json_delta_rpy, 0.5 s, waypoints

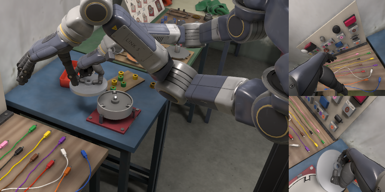R 567 -252 115, -1 0 -100, 100 2 -1, 14, tips 18 26 107, 17 66 108, 6 45 62, -10 42 56, -22 42 51. L 591 66 337, 0 0 -100, -100 0 0, 96, tips 15 12 123, 21 -106 124, 4 -106 125, -13 -107 122, -28 -104 102. Base. Camera 351 742 803, 1 -81 -58, -99 -8 9

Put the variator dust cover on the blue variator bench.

{"right": {"position": {"x": 69.3, "y": -15.5, "z": -89.5}, "rotation": {"roll": -0.1, "pitch": -0.5, "yaw": -0.1}, "grip": 0.00, "thumb": {"thumb_x": -0.8, "thumb_y": 6.0, "thumb_z": -2.3}, "index": {"index_x": 1.4, "index_y": -8.3, "index_z": -3.5}, "middle": {"middle_x": 0.0, "middle_y": 0.0, "middle_z": -0.1}, "ring": {"ring_x": -0.1, "ring_y": -0.6, "ring_z": 0.3}, "little": {"little_x": 0.3, "little_y": 0.0, "little_z": -0.1}}, "left": {"position": {"x": -0.8, "y": 0.1, "z": 0.2}, "rotation": {"roll": -0.1, "pitch": -0.1, "yaw": 0.0}}, "base": {"forward": -0.1, "left": -0.1, "turn_left": 0.0}}
